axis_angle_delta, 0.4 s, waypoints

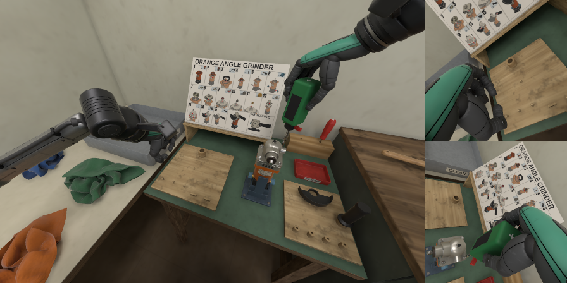R 482 -211 369, 2 1 -100, 86 51 2, 36, tips 17 22 124, 21 73 125, 4 73 125, -13 65 121, -27 69 109. L 462 137 204, 1 0 -100, -96 27 -1, 7, tips 18 -31 106, 18 -63 108, 6 -44 74, -10 -40 66, -21 -39 59. Base. Head 0 31. Camera 154 0 514, 77 0 -64, 0 -100 0

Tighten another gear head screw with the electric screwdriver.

right position: 0.0 0.0 -0.5; rotation: 0.01 0.64 -0.77 0.6; gripper: 2.1; thumb: 0.2 3.5 -1.3; index: -0.1 -2.1 -0.6; middle: 0.0 -1.2 -0.4; ring: 0.1 -0.1 -0.1; little: 0.0 0.0 0.0
left position: 0.0 0.0 0.0; gripper: 0.8; index: 0.0 0.1 0.0; middle: 0.0 0.0 0.0; ring: 0.0 0.0 0.0; little: 0.0 0.0 -0.1
base: 0.0 0.0 0.0
